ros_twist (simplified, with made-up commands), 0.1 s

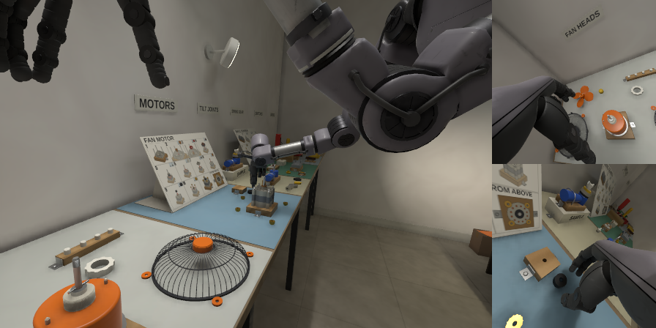R 373 -660 54, 0 0 -100, -7 -100 0, 43, tips 15 18 125, 23 75 126, 5 76 125, -11 40 66, -27 38 59. L 602 157 394, 0 0 -100, -100 0 0, 96, tips 15 12 123, 26 -105 124, 5 -106 125, -16 -106 122, -40 -102 103. Base. Camera 468 399 360, -5 -98 -20, -100 4 5

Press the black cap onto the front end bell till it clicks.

right_twist: {linear: {x: 0.041, y: -0.044, z: -0.060}, angular: {x: 0.00, y: 0.00, z: 0.00}}
right_gripper: {position: 0.043}
right_thumb: {thumb_x: 0.000, thumb_y: 0.000, thumb_z: 0.000}
right_index: {index_x: 0.000, index_y: 0.000, index_z: 0.000}
right_middle: {middle_x: 0.000, middle_y: 0.000, middle_z: 0.000}
right_ring: {ring_x: 0.000, ring_y: 0.000, ring_z: 0.000}
right_little: {little_x: 0.000, little_y: 0.000, little_z: 0.000}
left_twist: {linear: {x: 0.000, y: 0.000, z: 0.000}, angular: {x: 0.00, y: 0.00, z: 0.00}}
left_gripper: {position: 0.096}
left_thumb: {thumb_x: 0.000, thumb_y: 0.000, thumb_z: 0.000}
left_index: {index_x: 0.000, index_y: 0.000, index_z: 0.000}
left_middle: {middle_x: 0.000, middle_y: 0.000, middle_z: 0.000}
left_ring: {ring_x: 0.000, ring_y: 0.000, ring_z: 0.000}
left_little: {little_x: 0.000, little_y: 0.000, little_z: 0.000}
cmd_vel: {linear: {x: 0.000, y: 0.000}, angular: {z: 0.00}}
